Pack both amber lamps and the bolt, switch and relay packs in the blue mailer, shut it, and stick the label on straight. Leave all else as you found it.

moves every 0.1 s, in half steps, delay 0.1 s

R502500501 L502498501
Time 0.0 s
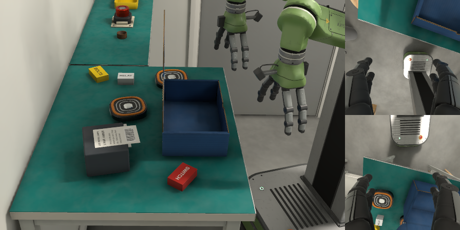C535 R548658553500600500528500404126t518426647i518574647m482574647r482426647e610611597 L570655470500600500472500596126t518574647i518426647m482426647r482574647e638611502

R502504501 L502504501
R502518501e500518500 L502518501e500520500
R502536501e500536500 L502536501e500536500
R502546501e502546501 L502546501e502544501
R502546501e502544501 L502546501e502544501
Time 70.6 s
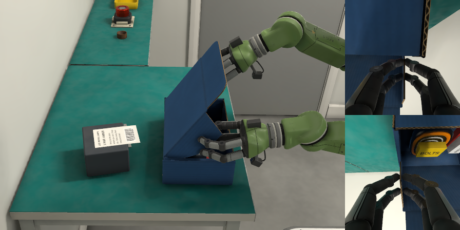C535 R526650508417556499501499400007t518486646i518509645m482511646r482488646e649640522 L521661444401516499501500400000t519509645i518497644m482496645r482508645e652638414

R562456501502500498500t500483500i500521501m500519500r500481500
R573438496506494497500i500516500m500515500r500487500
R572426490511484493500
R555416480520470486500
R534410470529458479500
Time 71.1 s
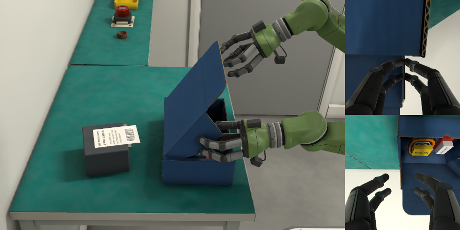C535 R541637507419558497506504400056t518464646i518535646m482535647r482465646e658637525 L521661444401516499501500400000t519509645i518497644m482496645r482509645e652638414

R510410463533452478500
R491414457535448476500
R470420448535448476500
R451426440533448478500
R435438436531450479500
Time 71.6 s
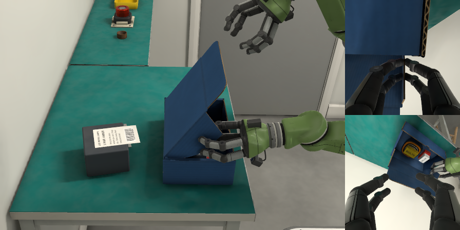C535 R543615496436576486549526417058t518463646i518537646m482537647r482464646e633625518 L521661444401516499501500400000t519509645i518497644m482496645r482508645e652638414

R427450433531452479500e382406456
R424470425531452479500e391414451 Le502502500
R427492417533450480500e405418447 Le502508500
R437520414533450480500
R447536415532452482500
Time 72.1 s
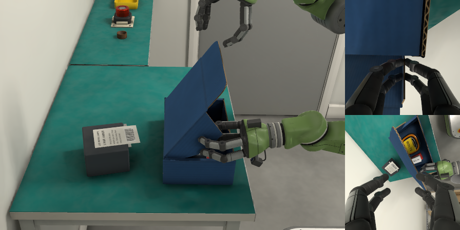C535 R525606477461591487585530457058t518463646i518537646m482537647r482464646e603599506 L521661444401516499501500400000t519509645i518497644m482496645r482508645e652639414

R459544423528456483500
R469542436522462486500
R493540457515474492500
R519540476508486497500
R535540492503494494500
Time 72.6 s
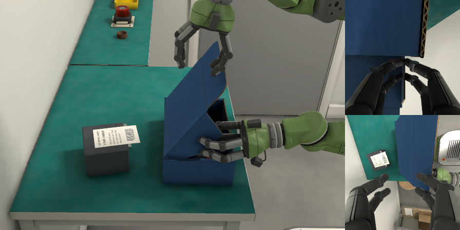C535 R516616459479598499598521497058t518463646i518537646m482537647r482464646e590589493 L521661444401516499501500400000t519509645i518497644m482496645r482508645e652639414

R538536500499498492500
R532540502499500488500
R526546501500500486500e505512505
R518554502500500486500i500502501e500512504
R508556503500500486500 Lt499476486m500533477
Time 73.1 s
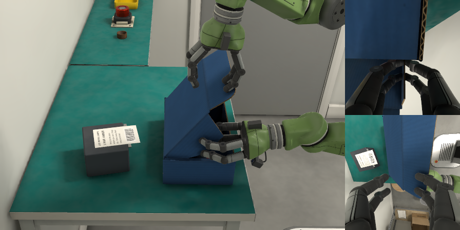C535 R524628457489599500599511500056t518463646i518535646m482535646r482464646e593593494 L521662444401516500500500400000t519510645i518497644m482496645r482508645e653639414

R498558502500500484500m500504501
R488556503500500486500i500503501
R484548502501500488500i500503501
R486534502501500492500
R492518503m500499500
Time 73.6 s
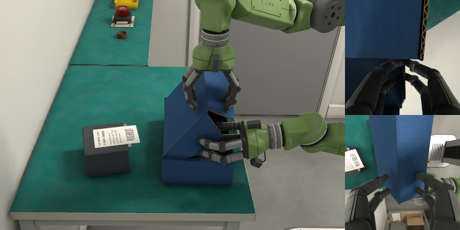C535 R523640457502600500600498500058t518463646i518537646m482538647r482464646e588595493 L521661444401515500500500400000t518510645i518497644m482496645r482508645e652639414

Ri500500501
Ri500499501
Rm500498500
Ri500498500 Lt500481490i500525484m500526484r500471483
Rm500498500 L504498500t500493497i500509495m500510495r500489495
Ri500497500m500497500 L506498501t500501500i500499500m500499500r500501500
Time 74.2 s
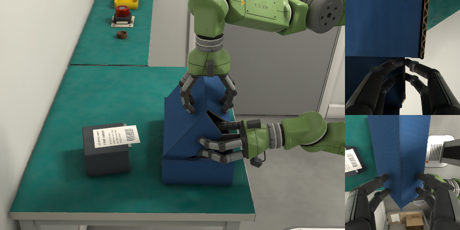C535 R522641457504600500600496501060t518463646i518539647m482538647r482464646e587595493 L521661444401516500500500400000t518510645i518497644m482496645r482508645e652639414

Lt500501500
L506498503t500501500i500499500m500499500r500501500
Ri500497500 Lt500502499i500499499m500499499r500501499
L508498501t500503499i500497499m500497499r500503499
Ri500497499 L516498502
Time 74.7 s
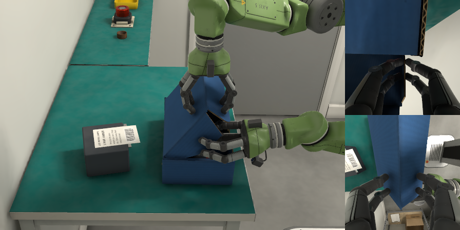C535 R522642457504600500600496500059t518463646i518538647m482538647r482464646e587595493 L521661444401516500500500400002t519513646i518495645m482493645r482511646e653638414

Ri500496499 L528496501498500500500t500501500i500496500m500497500r500502500
L546494501484502500500t500500501i500493502m500494501r500502501
Rm500497499 L560490501472504501500t500500501i500493502
L564488501466506502500m500495501r500502501
L560490501466506500500
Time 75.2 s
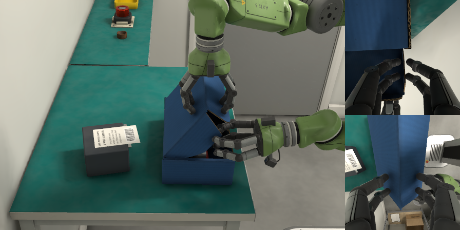C535 R522642457504600500600496500058t518463646i518538646m482537647r482464646e587595493 L531660444401516499499489401012t519515646i518488646m482487645r482515646e659636409

Rm500498500 L544492501474504501500
L524494503484502500500t500501501i500499501m500499501
Ri500497501 L510498503
Rm500498501 L504500500498500502500i500499500
L502500500
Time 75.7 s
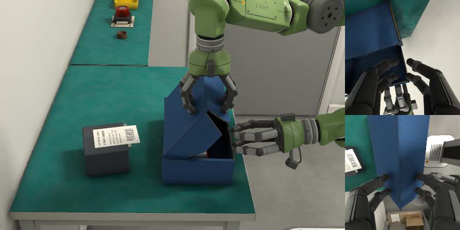C535 R522642457504600500600496500058t518463646i518537647m482537646r482464646e586595493 L541658444401516499496470405016t519516647i518485647m482484647r482516646e664633402

Ri500496500
hold
hold
L500500504
L499500506
hold
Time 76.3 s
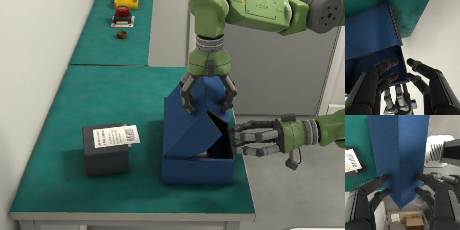C535 R522642457504600500600496500058t518463646i518537647m482537647r482464646e586595493 L541658444401515499496470405016t519516647i518484646m482484647r482516646e664633402

hold
Rm500499500
hold
R500506502500500500500t500505501i500499500r500505501 L511498493498502498500t500505500i500495501m500495500r500506501
R500512502 L525496479495506493500t500506500i500494501m500494500
R502516502500500504500t500505500 L527496475489510487500i500495500
